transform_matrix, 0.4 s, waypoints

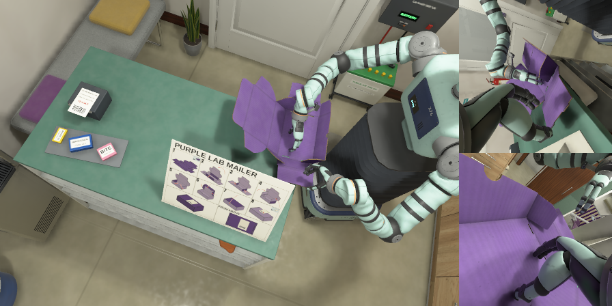R 511 22 895, 17 2 -99, -1 100 1, 65, tips 12 -1 104, 17 73 106, 3 79 105. L 496 232 1012, 57 5 -82, 7 99 10, 45, tips 12 -11 105, 18 -68 106, 3 -68 105. Base. Camera 872 575 2101, -8 -38 -92, -100 1 8
right matrix: -0.985 -0.014 0.171 0.511 -0.012 1.000 0.016 0.022 -0.172 0.013 -0.985 0.895; gripper: 0.065; thumb: 0.012 -0.001 0.104; index: 0.017 0.073 0.106; middle: 0.003 0.079 0.105
left matrix: -0.821 0.066 0.568 0.496 0.112 0.993 0.047 0.232 -0.560 0.102 -0.822 1.012; gripper: 0.045; thumb: 0.012 -0.011 0.105; index: 0.018 -0.068 0.106; middle: 0.003 -0.068 0.105
base: 0.000 0.000 0.000

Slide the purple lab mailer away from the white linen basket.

right matrix: -0.985 -0.012 0.173 0.513 -0.014 1.000 -0.006 0.023 -0.173 -0.009 -0.985 0.888; gripper: 0.071; thumb: 0.013 -0.001 0.104; index: 0.020 0.085 0.104; middle: 0.003 0.080 0.105
left matrix: -0.821 0.067 0.567 0.498 0.111 0.993 0.044 0.232 -0.560 0.100 -0.822 1.012; thumb: 0.012 -0.010 0.105
